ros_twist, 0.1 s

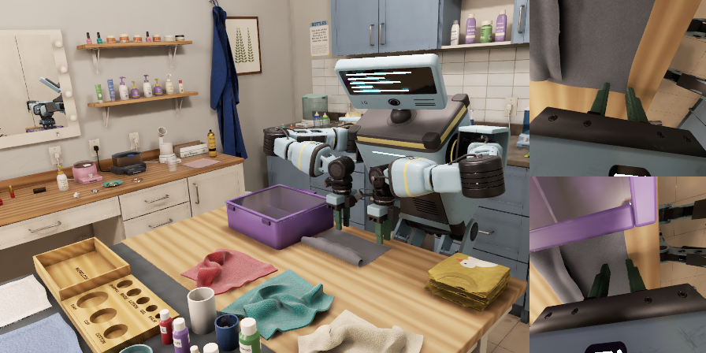R 350 -82 39, 0 -1 -100, -100 0 0, 29. L 348 86 37, 1 1 -100, -100 0 -1, 29. Base. Camera 1397 817 619, -60 -75 -27, -77 64 -7

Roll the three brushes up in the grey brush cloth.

right_twist: {linear: {x: -0.005, y: -0.006, z: -0.052}, angular: {x: 0.00, y: 0.00, z: 0.00}}
right_gripper: {position: 0.029}
left_twist: {linear: {x: -0.005, y: -0.001, z: -0.048}, angular: {x: 0.00, y: 0.00, z: 0.00}}
left_gripper: {position: 0.029}
cmd_vel: {linear: {x: 0.000, y: 0.000}, angular: {z: 0.00}}
